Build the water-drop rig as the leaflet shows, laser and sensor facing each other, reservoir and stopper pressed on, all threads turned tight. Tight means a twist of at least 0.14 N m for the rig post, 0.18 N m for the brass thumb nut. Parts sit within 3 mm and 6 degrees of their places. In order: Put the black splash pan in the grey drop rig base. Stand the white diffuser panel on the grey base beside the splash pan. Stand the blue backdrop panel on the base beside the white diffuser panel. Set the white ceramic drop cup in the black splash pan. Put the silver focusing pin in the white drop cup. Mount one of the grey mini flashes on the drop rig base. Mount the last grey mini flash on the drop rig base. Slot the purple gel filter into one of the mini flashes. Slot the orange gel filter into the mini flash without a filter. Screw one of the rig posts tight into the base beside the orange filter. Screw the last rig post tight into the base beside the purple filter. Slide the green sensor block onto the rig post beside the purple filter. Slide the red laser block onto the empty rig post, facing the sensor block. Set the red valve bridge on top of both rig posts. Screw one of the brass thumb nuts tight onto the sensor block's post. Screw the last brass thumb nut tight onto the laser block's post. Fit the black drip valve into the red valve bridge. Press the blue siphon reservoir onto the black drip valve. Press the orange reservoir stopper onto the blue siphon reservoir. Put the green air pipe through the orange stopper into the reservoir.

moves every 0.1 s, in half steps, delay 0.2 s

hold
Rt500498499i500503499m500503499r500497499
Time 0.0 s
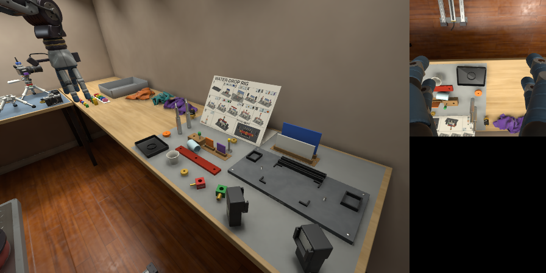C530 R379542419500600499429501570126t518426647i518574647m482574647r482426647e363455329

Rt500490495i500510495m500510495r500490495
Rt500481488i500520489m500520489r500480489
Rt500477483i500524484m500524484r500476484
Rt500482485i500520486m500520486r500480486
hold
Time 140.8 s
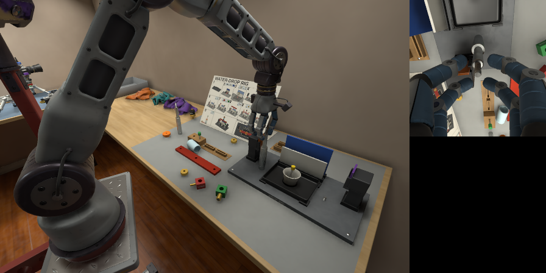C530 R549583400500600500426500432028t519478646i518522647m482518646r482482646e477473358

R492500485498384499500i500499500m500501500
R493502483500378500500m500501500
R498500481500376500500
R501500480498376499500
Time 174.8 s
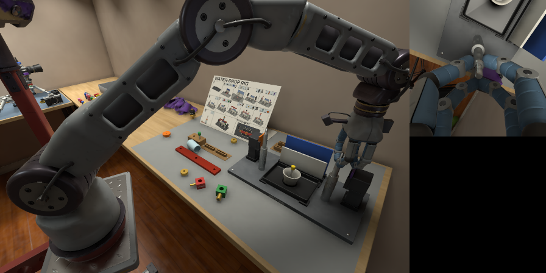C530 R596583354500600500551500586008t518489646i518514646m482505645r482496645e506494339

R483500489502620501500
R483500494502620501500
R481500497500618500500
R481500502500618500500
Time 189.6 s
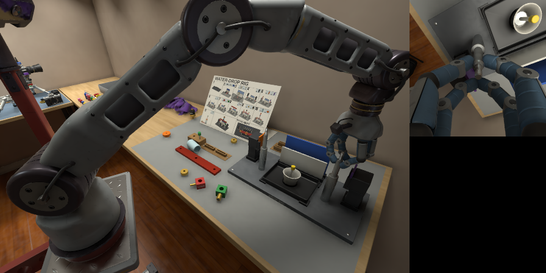C530 R597584357500600500483500599008t518489646i518513646m482504646r482494645e506495341

R491498482502624501500
R487500485502624501500
R487500487502624501500
R482498491502624501500
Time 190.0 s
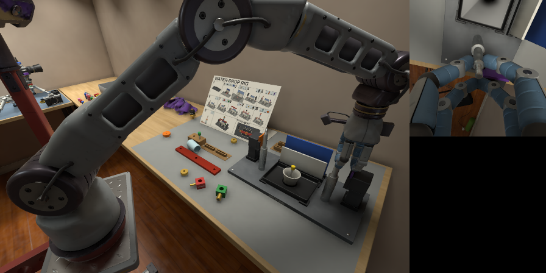C530 R595584353500600500567499574008t518489646i518514646m482504646r482494645e505493339

R480498495502624501500
R480500499501624503500
R480500504501624503500
R483498507502624501500
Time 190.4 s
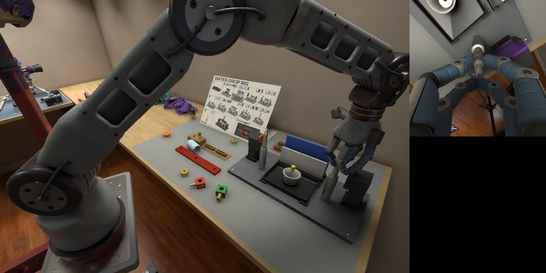C530 R592584352500600500600500494008t518489646i518514646m482504646r482494645e503490338

R483500512500624500500
R487500513502624501500
R491498518502624501500
R496498518502624501500
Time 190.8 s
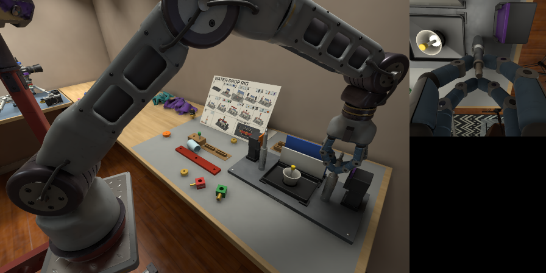C530 R589584354500600500558500418008t518489646i518514646m482504646r482494645e501488339

R499500520502624501500
R502500519502624501500
R507498517502624501500
R511500514500624500500t500511495i500483493m500484492r500515492
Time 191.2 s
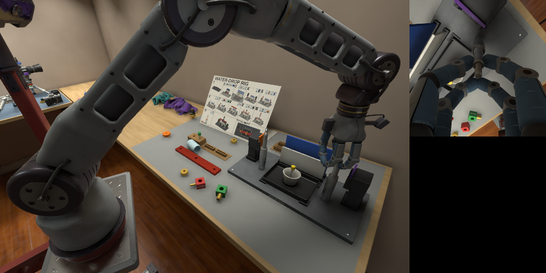C530 R588584358500600500472500404008t518489646i518513646m482504646r482494645e501488341

R514500512500626500500t500501500i500499500m500499500r500501500
R512500508502598501500t500499500i500501500m500501500r500499500
R506500505502550501500
R502500501500514500500t500500499i500500499m500500499r500500499
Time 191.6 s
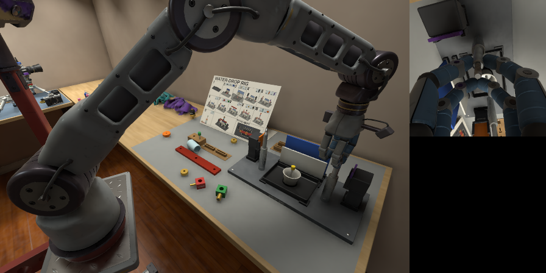C530 R591584361500600500410500456012t518487646i518515647m482506647r482493646e503491342

Rt500500499i500501499m500500499r500500499
Rt500496500i500504500m500504500r500496500
Rt501491500i500509500m500511500r500489500
Rt501491501i500507501m500513501r500489501
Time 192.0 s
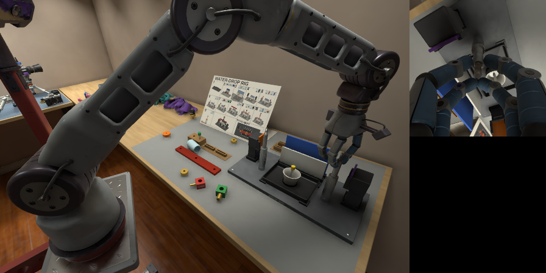C530 R591584361500600500408500462015t518486646i518517646m482507646r482491646e503491342

Rt500495501i500503501r500491501
Rt500500501i500499500
R496500498500470500500t500502500
R489500495500422500500i500498500
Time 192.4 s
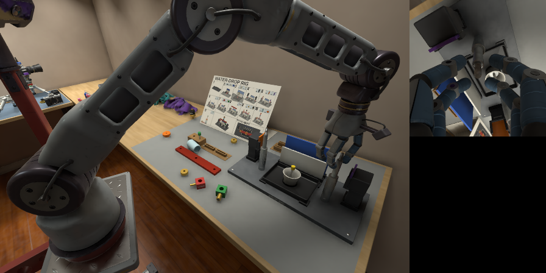C530 R591584361500600500408500462029t518478647i518522647m482519647r482481646e503491342

R486500488498388499500m500501500
R487500485498378499500i500499500
R490500484498376499500
R496500482500376500500
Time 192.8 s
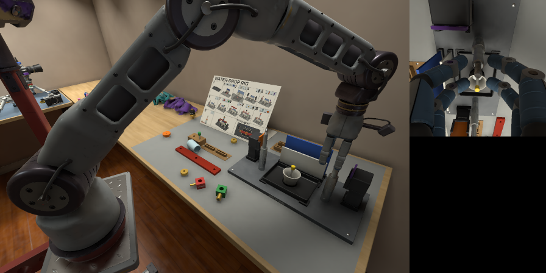C530 R589584359500600500454500411025t518480647i518521647m482520647r482480647e501488341

R498500481500376500500
R503500481498378499500
R508498484498378499500
R512500486498376499500
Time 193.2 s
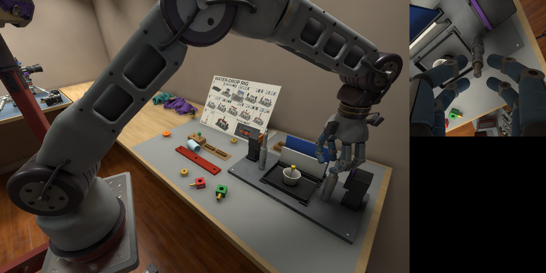C530 R588584355500600500540500408025t518480647i518520647m482520647r482480647e500487339

R513502487500376500500
R516500490498376499500
R519500494498376499500
R518500500498376499500
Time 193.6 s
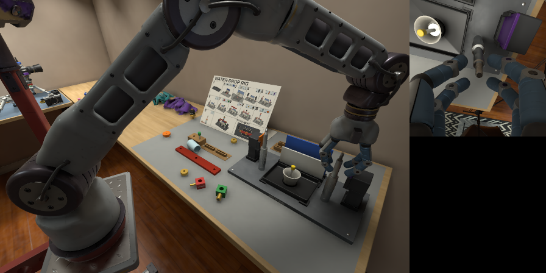C530 R591584352500600500596500474025t518480647i518520647m482520647r482480647e502489338

R519500503500378500500
R516500508498378499500
R515502510498376499500
R513498515498376499500
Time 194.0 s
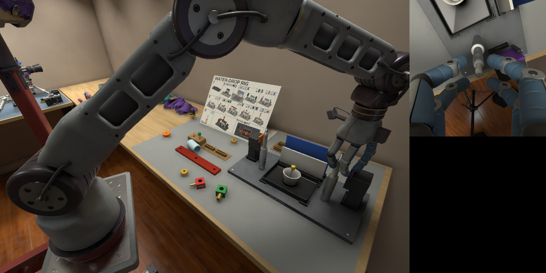C530 R595584353500600500581500558025t518480647i518520647m482520647r482480647e505493339

R510500516498376499500
R504500518498376499500m500499500
R500502518498378499500t500504500i500496500m500496500r500504500
R497500519498378499500t500505500i500495500m500494500r500505500
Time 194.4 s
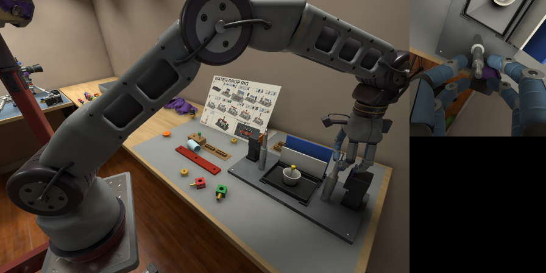C530 R597584356500600500505500600025t518480647i518520647m482520647r482480647e506495340

R494498517498376499500t500505500i500495500r500505500
R490500515500376500500t500505500i500495500m500494500r500505500
R487500513500378500500t500505500i500495500m500494500r500505500
R484500510498378499500t500505500i500494500m500494500r500505500
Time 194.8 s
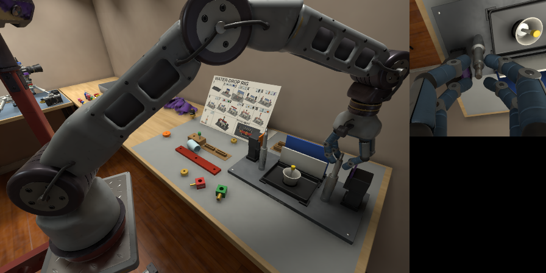C530 R596583360500600500425500566015t518485647i518516647m482515647r482485647e506494342

R487500504498406499500t500501500i500500499m500494500r500505500
R493500501498450499500t500500499i500500499m500494500r500505500
R497500501500482500500m500494500r500505500
Rr500505500
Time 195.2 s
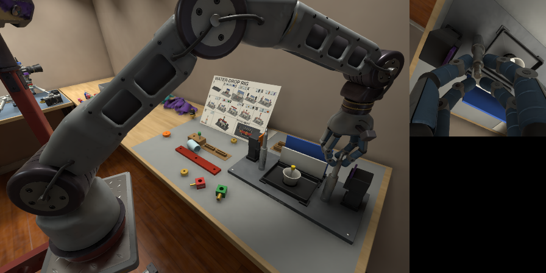C530 R593584361500600500400500508013t519487647i518516647m482508647r482491647e504492342

Rt500510496i500487495m500489494r500511494
Rt500515494i500480491m500482489r500518490
Rt500512496i500484494m500486492r500514493
R505500498500532500500m500486492r500513493
R513500496500580500500t500511495i500484493r500514493
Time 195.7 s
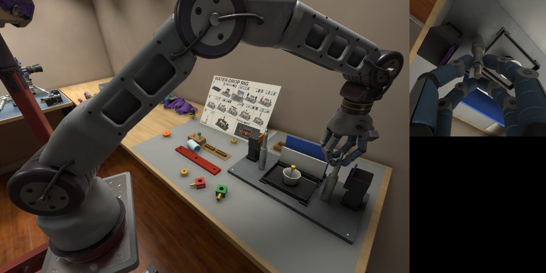C530 R593584361500600500400500505010t519488646i518514646m482505646r482494646e504492342

R515500492502612501500t500512495i500483493m500485492
R514500489502622501500t500513494i500481491m500483491r500516491
R512500486502624501500t500515493i500478490m500480489r500519490
R509500482502624501500t500517491i500475487m500477486r500522487
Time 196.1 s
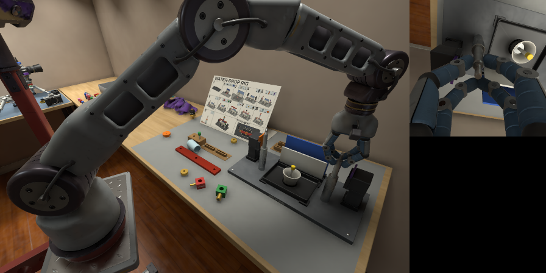C530 R596584360500600500427500568009t518488646i518514646m482505646r482494646e506495342

R504500482502624501500t500519490i500472485m500474484r500525485
R501500480500624500500t500521489i500469483m500472482r500527483
R496500482500624500500i500468482m500471481r500528482
R491500482502626501500
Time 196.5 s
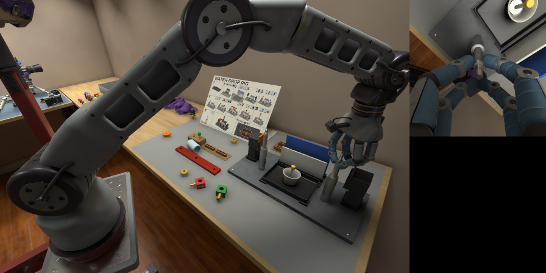C530 R597584356500600500508500600009t518489646i518514646m482504646r482494645e506495340

R487500485502626501500
R487500487502624501500
R484500492502624501500
R482500496502624501500
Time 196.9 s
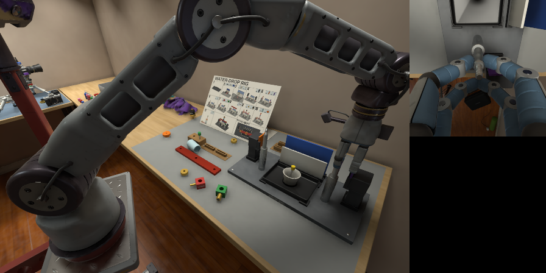C530 R594584353500600500583500555008t518489646i518514646m482504646r482495645e505492339

R480500499502624501500
R481500502502624501500
R483498507502624501500
R486500511502624501500
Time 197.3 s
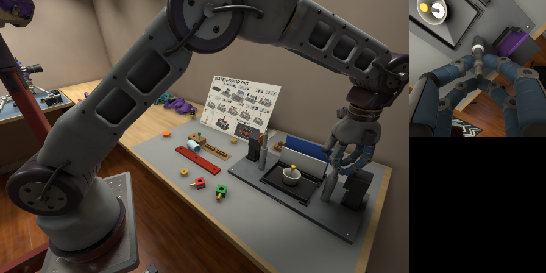C530 R591584353500600500595500469008t518489646i518514646m482504646r482495645e502489338

R488500514502624501500
R490498515502624501500
R494498517502624501500
R499500520502624501500
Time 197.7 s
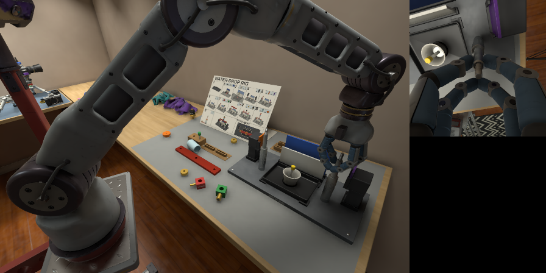C530 R588584355500600500536500407008t518489646i518513646m482504646r482495645e500488340

R504500520501624503500
R507498517501624503500i500470484m500473483r500526484
R511500514500624500500t500510496i500485494m500486493r500514494
R514500512500624500500t500499500i500499500m500499500r500501500
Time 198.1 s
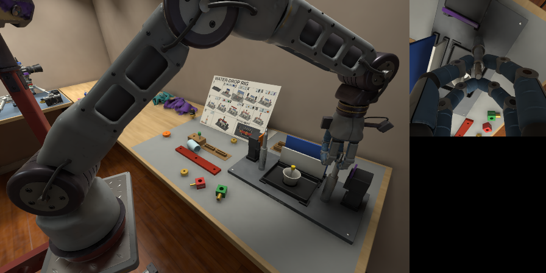C530 R589584359500600500449500414008t518489646i518513646m482504646r482494645e501489341

R512500508500594500500i500501500m500501500r500499500
R504500504500546500500
Rt500500499i500500499m500500499r500500499
R500500500t500499499i500501499m500501499r500499499
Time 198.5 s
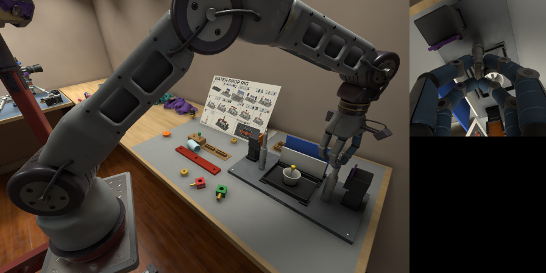C530 R591584361500600500408500462013t518487647i518515647m482506646r482492646e503491343

Rt500495500i500505500m500505500r500495500
Rt500491500i500509500m500512500r500489500
Rt500493501i500507501m500512501r500489501
R498500499500484500500t500497500i500503500
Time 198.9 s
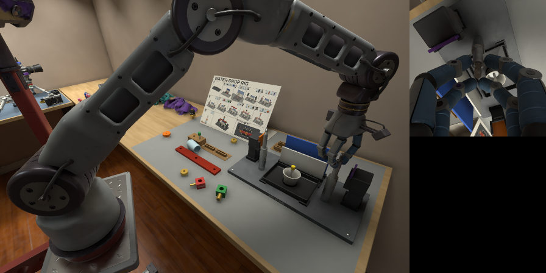C530 R591584361500600500407500462021t518482646i518519646m482511646r482488646e503491343

R493500496500442500500t500501500i500499500m500505501
R488500492500404500500i500498500
R486500488500388500500i500498500r500499500
R489500486500388500500m500501500
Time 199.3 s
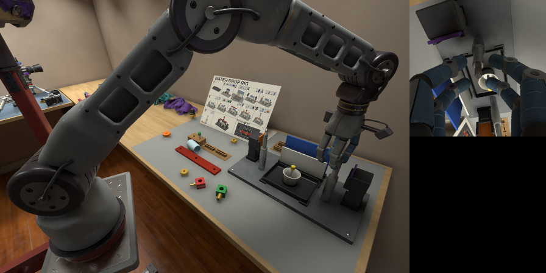C530 R590584360500600500428500431026t518479646i518522646m482520647r482481646e502490342

R493500483498388499500
R497500483498386499500
R499500484500386500500
R504500484500388500500
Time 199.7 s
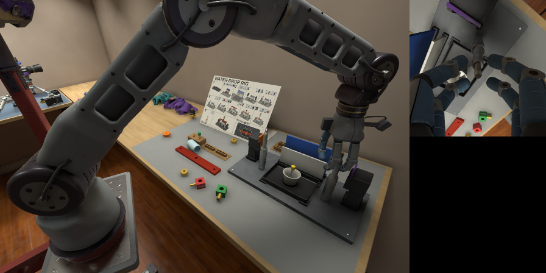C530 R588584357500600500501500400025t518480646i518521646m482520647r482480646e500488340

R506500483498388499500
R510500485498386499500
R513500488500386500500
R513500491500386500500
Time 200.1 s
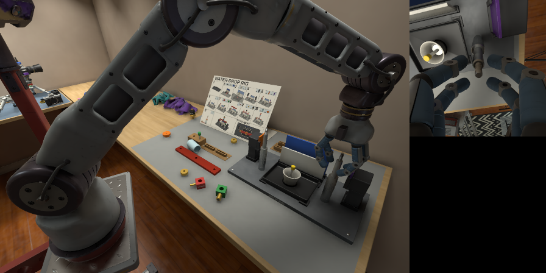C530 R589584354500600500574500433025t518480646i518521646m482520647r482480646e501488339

R516500495498388499500
R517500497498388499500
R517500502500386500500
R516500504500386500500t500502500i500498500m500497500r500502500
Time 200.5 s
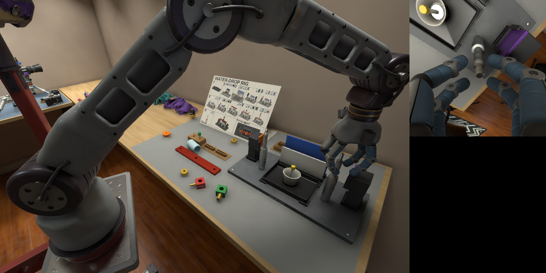C530 R592584352500600500600500508025t518480646i518521646m482520647r482480646e503491338

R514500507498388499500t500505500i500495500m500495500r500504500
R513500511498388499500m500495500
R511498514498386499500t500505500i500495500m500494500r500504500
R508502515498386499500t500505500i500495500m500494500r500504500
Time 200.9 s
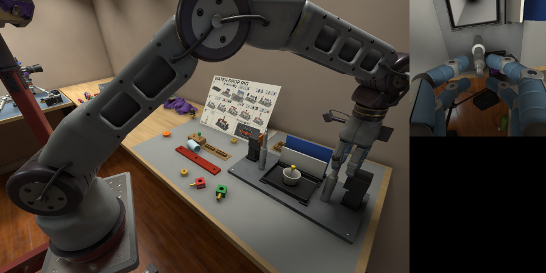C530 R595584354500600500563500578018t518484646i518517646m482517647r482483646e506494339

R505500516500388500500t500505500i500495500m500494500r500504500
R503500513500404500500t500505500i500500499m500494500r500504500
R501500507500442500500t500499500i500501500m500494500r500504501
R500500504498476499500m500494499r500504500
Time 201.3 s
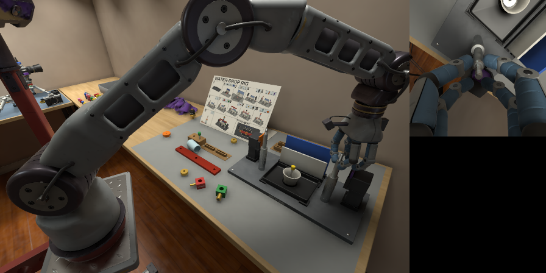C530 R597584357500600500490500599012t518488647i518516647m482510647r482487646e507495341

Rr500505500
R500500500500498500500m500497500r500506500
R500500500
Rt500505498i500492497m500493497r500507497
